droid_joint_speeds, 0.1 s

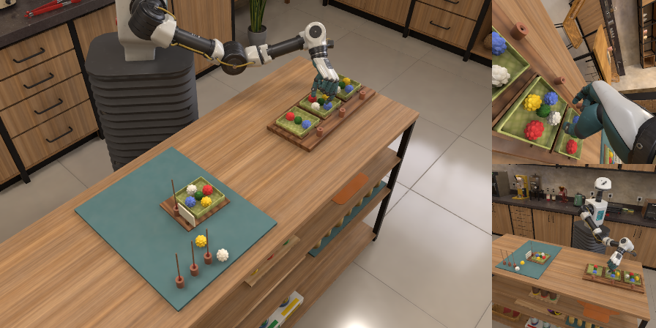R joints 60 -4 53 -46 -96 35, 633 -315 85, -33 -28 -90, 64 -77 0, 27, tips 15 17 125, 15 76 125, 6 43 74, -10 40 66, -21 39 60. Torso joints 256. Base. Camera 237 -1630 1095, 7 70 -71, 100 -10 0

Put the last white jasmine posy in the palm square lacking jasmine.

[0.03, -0.01, -0.09, 0.00, 0.03, 0.03, 0.72, 0.000, 0.000, 0.000, 0.000, 0.000, 0.000, 0.000, 0.000, 0.000, 0.000, 0.000, 0.000, 0.000, 0.000, 0.000, 0.000, -0.143, -0.137, -0.36]
